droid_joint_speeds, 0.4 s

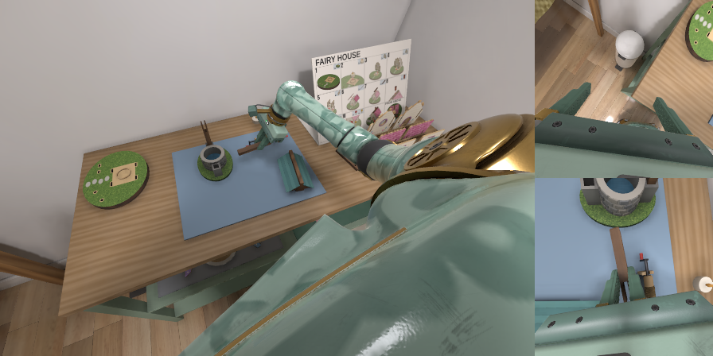R joints 27 42 -10 81 90 -95 134, 520 -395 64, 31 32 -90, 93 -30 21, 15. L joints 31 62 -30 121 79 -98 71, 469 337 170, 45 -1 -89, -1 -100 0, 110. Torso joints 365. Base. Camera 110 -50 592, 43 -40 -81, -68 -73 0

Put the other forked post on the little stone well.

[-0.23, -0.04, -0.16, 0.84, -0.94, 0.31, -0.37, 1.00, 0.00, 0.00, 0.00, 0.00, 0.00, 0.00, 0.00, 0.00, 0.000, 0.000, 0.000, 0.000]
